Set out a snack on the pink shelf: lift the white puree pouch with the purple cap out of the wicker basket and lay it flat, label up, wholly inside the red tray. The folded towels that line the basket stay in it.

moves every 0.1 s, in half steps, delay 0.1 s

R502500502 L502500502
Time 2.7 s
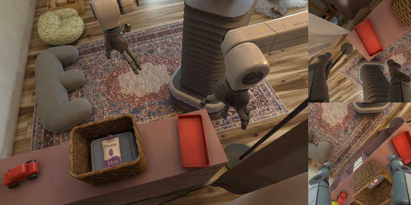C559 R455642383500600500585500447126t500425646i512574647m488574647e441597478 L543645323500600500415500553126t500575645i512426647m488426647e632575362

R496496489498506498500t500506500i500494500m500494500 L505498505
R491488465497514495500t500512500i500489500m500489500 L510494508
R486482450496528491500t500511500i500489500m500489500 L518488510
R487480448495544487500t500509499i500490499m500490499 L526484514
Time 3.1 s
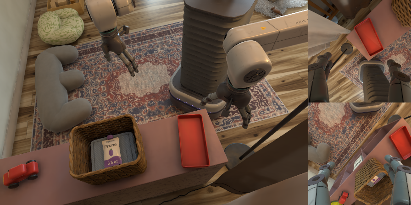C559 R453640378503600499580497441114t500434646i512565647m488565647e442596475 L545644324500600500415500553126t500575645i512426647m488426647e633575362

R486480452491556484500t500507500i500489500m500489500 L531480519
R486480454489560483500t500506500i500490500m500490500 L536476522
R485480456489560483500t500506500i500495500m500495500 L540472523
R487480456490558481500t500506500i500497500m500497500 L542472523
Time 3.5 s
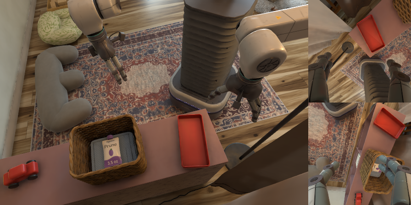C559 R450635366513599490548485414093t500443646i512553647m488553647e446596468 L552639328500600500415500553126t500575645i512426647m488426647e641574363

R485480456490558481500t500505501i500493500m500493500 L542472523
R487480456491558484500t500498500i500499500m500499500 L540472525
R501502504500498500500t500501500 L502500500500500500500
Rt500513499i500491500m500491500
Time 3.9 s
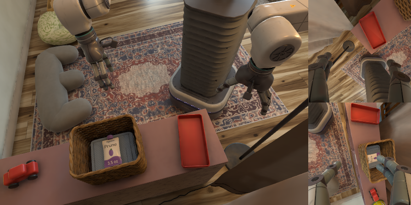C559 R447631357519596478509476403086t500446646i512549647m488549647e449595464 L557635331500600500415500553126t500575645i512426647m488426647e648572365

R503506513501488504500t500528497i500479499m500479499 L502500502
Rt500536493i500473497m500473497
Rt500527493
Rt500513496i500490498m500490498 L502500502
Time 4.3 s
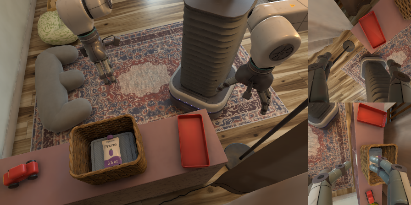C559 R448632360518597481521478405033t500478642i512528645m488528645e448596465 L557635331500600500415500553126t500575645i512426647m488426647e648572365

R503502503t500502500i500498500m500498500
Le494512499
Rt500498501
Rt500499501 Le494514499
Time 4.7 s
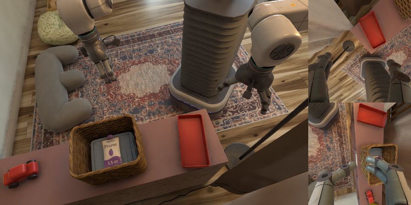C559 R449632360518597481521478405022t500484641i512523645m488523645e448596465 L557635331500600500415500553126t500575645i512426647m488426647e648573366

L500502500
R500500502 L500502502
Rt500501500
Rt500474505i500518503m500518503
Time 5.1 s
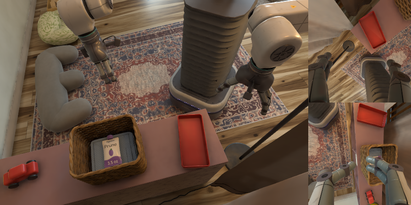C559 R449632359518597481521478405023t500483641i512523645m488523645e448596465 L557636331500600500415500553126t500575645i512426647m488426647e648575366

Rt500484504i500509502m500509502
Rt500483502i500511501m500511501
Rt500489500i500510500m500510500 L500500502
Rt500485500i500515500m500515500
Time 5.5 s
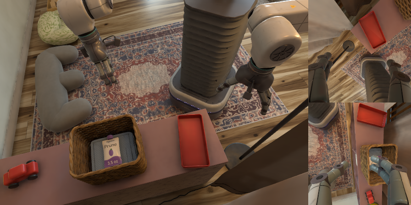C559 R449632359518597481521478405055t500463645i512535647m488535647e448596465 L557636331500600500415500553126t500575645i512426647m488426647e648575366

R499500504t500487500i500514500m500514500
hold
hold
hold
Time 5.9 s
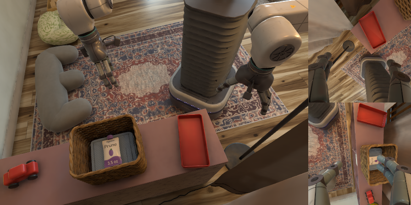C559 R449632359518597481521478405084t500449645i512550647m488550647e448596465 L557636331500600500415500553126t500575645i512426647m488426647e648575366

R495494485498510498500 L507506516
R491488467497522493500 L514514532
R490482461494534489500 L523524546
R490482461493546486500 L529532553
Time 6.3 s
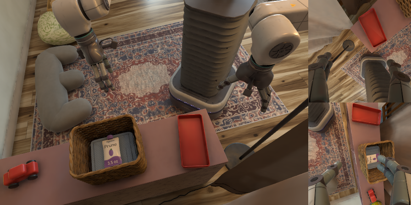C559 R447630354519596478510476403085t500449645i512551647m488551647e450594462 L559638335500600500415500553126t500575645i512426647m488426647e650576366

R488480461491554484500 L537542557
R488482463491556484500 L539552554
R488482463491556484500 L542562544
R490480461491556484500 L541570536
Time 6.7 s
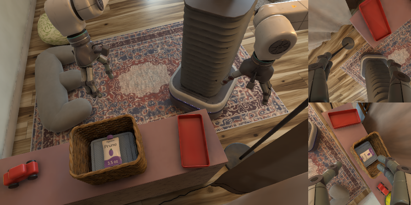C559 R444626345519592465467472410085t500449645i512551647m488551647e453594458 L567648347500600500415500553126t500575645i512426647m488426647e659578371

R490480463491554484500 L540570525e527508516
R490480463491556484500 L541574519
R490480463491556484500 L539574517
R489478465491554484500e516486481 L536570512
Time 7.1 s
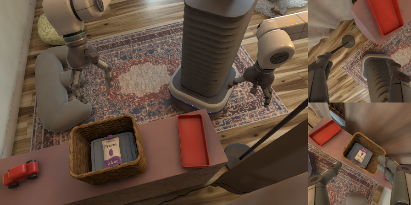C559 R442621335513587453430474433085t500449645i512551647m488551647e456594455 L576663352500600500415500553126t500575645i512426647m488426647e666581375

R491478465491554486500 L535566510
R491482467493548486500 L531558509
R494486470492540488500 L525548509
R491484474494532490500 L519538506
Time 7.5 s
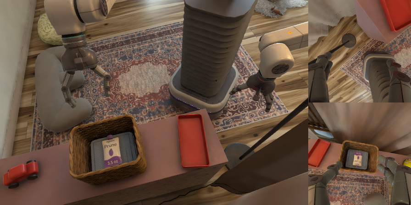C559 R440617327503584445408481466085t500449645i512551647m488551647e460592451 L583677353500600500415500553126t500575645i512426647m488426647e670584378

R491486476497522495500 L513530505
R494488482498512498500 L509520506
R498492491 L505512505
hold
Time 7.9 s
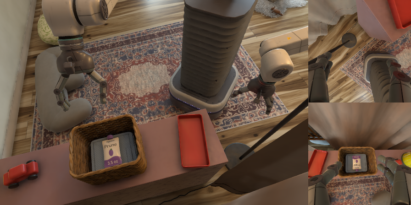C559 R438614321499582443403484480085t500449645i512551647m488551647e465587446 L586683354500600500415500553126t500575645i512426647m488426647e671586379

L500500502
hold
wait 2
R501502506
R500502508
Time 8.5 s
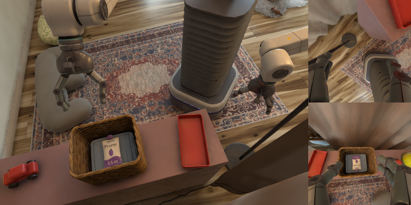C559 R438614321498582443403484480085t500449645i512551647m488551647e466586445 L586683354500600500415500553126t500575645i512426647m488426647e671586379

hold
hold
hold
R501504504 L500504502
R501512504e506510493 L500512502e498514500
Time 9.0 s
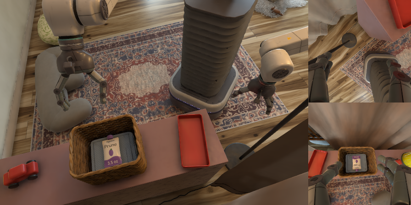C559 R438614321498582443403484480085t500449645i512551647m488551647e465587446 L586683354500600500415500553126t500575645i512426647m488426647e671586379

R499526504e506530489 L499522504e502534500
R499538504e505546487 L499534504e504548501
R500544502e503556488 L500542502e502554500
R500552502500500500500e501560488 L500550502500500500500e502558500
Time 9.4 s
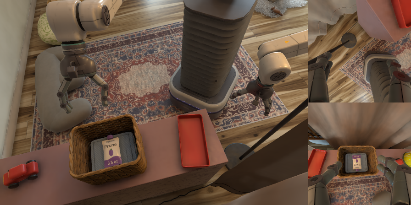C559 R438619322498582443403484480085t500449645i512551647m488551647e465594445 L586688354500600500415500553126t500575645i512426647m488426647e671592380

R502550502e499560487 L502548502e500556498
R502546502e497560487 L501546504500500498500e501552496
R499540504500500500500e497556487 L500540502e501548496
R499540504e495556487 L500538502500500500500e501546496
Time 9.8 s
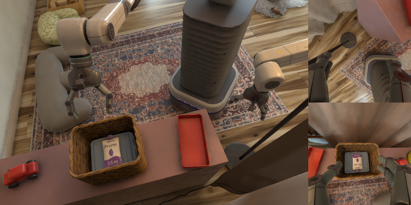C559 R438630321498583444403484480085t500449645i512551647m488551647e464609444 L587699354501600501415500553126t500575645i512426647m488426647e672604379

R501540504e495556487 L499540504e503546495
R499542504e495556487 L500542502e501548494
R499542504e495556487 L500540502e501546494
R500538502e495554485 L500536502500500500500e502542492
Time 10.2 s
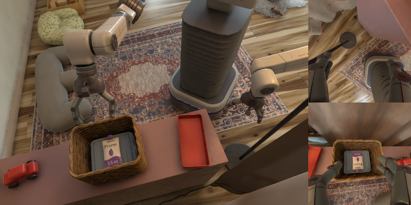C559 R438640321499583444403485480085t500449645i512551647m488551647e463624442 L587708355501600501415500553126t500575645i512426647m488426647e673615379

R499540504e495556485 L500540502e500544492
R502540502e495556485 L500540502e500544492
R500540502e496556483 L502540502e500544492
R502540502e496558483 L501542504e500546492
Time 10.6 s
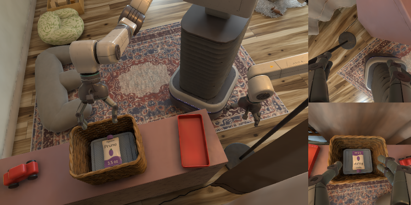C559 R438649321499583444403485480085t500449645i512551647m488551647e461638440 L586716354500600501415500553126t500575645i512426647m488426647e673624378

R501540504e496558483 L500540502e500544492
R499536504e496554481 L500536500e500540492
R499534504e496554481 L500534502e500540490
R499538504e496558479 L500540502e498542489
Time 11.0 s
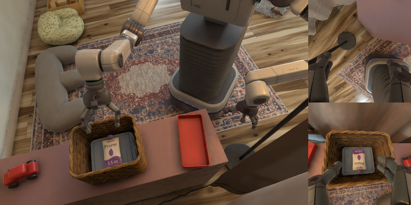C559 R438657321499583444403484480085t500449645i512551647m488551647e460653438 L587725354501600501415500553126t500575645i512426647m488426647e674633376

R500536502e499558477 L498538500e498540489
R499532504e499556475 L498534502e500538490
R501524504e500556473 L500530502e502534490
R501514504e500548471 L500520502498500502500e502524490
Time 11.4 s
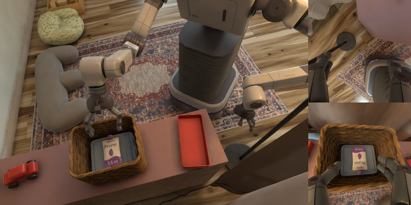C559 R438665321499583444403484480085t500449645i512551647m488551647e460667434 L586733354501600501415500553126t500575645i512426647m488426647e674641374

R501504504498500500500e505528477 L500510500e501514494
R501494504e507502487 L500500500
hold
hold
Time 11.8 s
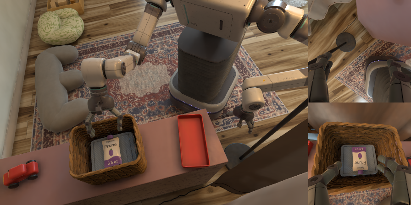C559 R438666321499582443403484480085t500449645i512551647m488551647e461675430 L586735354500600500415500553126t500575645i512426647m488426647e675643373

R498512502 L500506502
hold
R498510498502500500500
R496524491504500499500
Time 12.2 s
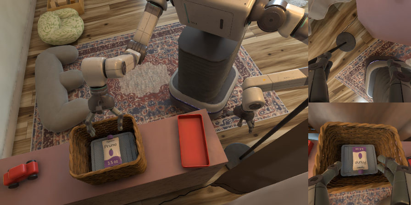C559 R438666322499582443403485480085t500449645i512551647m488551647e461675430 L586735354500600500415500553126t500575645i512426647m488426647e675644374

R494542480509502498500
R491562467516502493500
R488578461523500491500
R490588463527500489500
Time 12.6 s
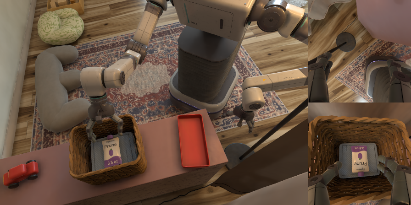C559 R437674317500586449403488479085t500449645i512551647m488551647e462671427 L586735354500600500415500553126t500575645i512426647m488426647e675644373

R491586474524502493500e510426461
R494578489513502497500
R494564499504502499500t500503500
R500548502t500505500i500499500m500499500
